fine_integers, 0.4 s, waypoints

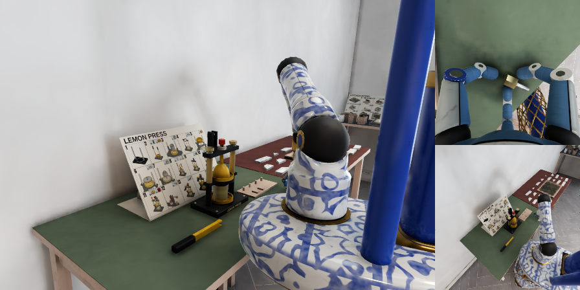R 163 -491 0, 0 -1 -100, -95 32 0, 36, tips 0 -26 133, 23 13 133, -22 13 133. Base. Camera 24 691 493, 38 -89 -24, -92 -40 2
16273,-49126,50,18279,-25534,98,3571,0,-2593,13257,2273,1297,13265,-2209,1266,13266,0,0,0

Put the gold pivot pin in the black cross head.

16254,-49106,55,18273,-25533,120,2659,0,-2093,13257,1873,1097,13265,-1809,1066,13266,-5,9,0
